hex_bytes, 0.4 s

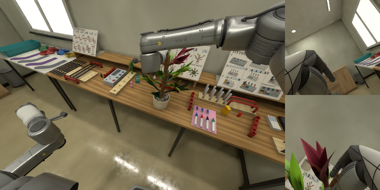R 105 281 602, 24 75 61, 36 -66 66, 14, tips 15 29 134, 17 72 136, 7 47 80, -11 43 71. L -552 450 349, -55 68 48, 63 72 -30, 14, tips 15 -29 134, 17 -72 135, 7 -47 80, -11 -44 71. Base. Camera 711, 0 69 73, 100 0 0

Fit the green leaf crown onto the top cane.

7048146DB8117FD80DDE3800800800800800800800800800800800800800800800800800800DD1800800800800800800800800800800800800800800800
